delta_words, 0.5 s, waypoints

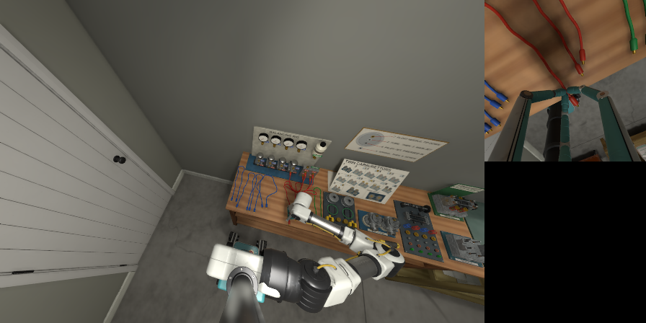R 311 1132 231, -2 100 -9, 28 -8 -96, 1, tips 0 -5 199, 9 5 200, -5 2 200. Base. Camera 1184, 0 86 51, 100 1 0

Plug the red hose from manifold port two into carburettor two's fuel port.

R left 37 up 74 away 68 tipaway 3 cw 33 tipright 1 open 38t500524489i466481482m532483482 B500500500
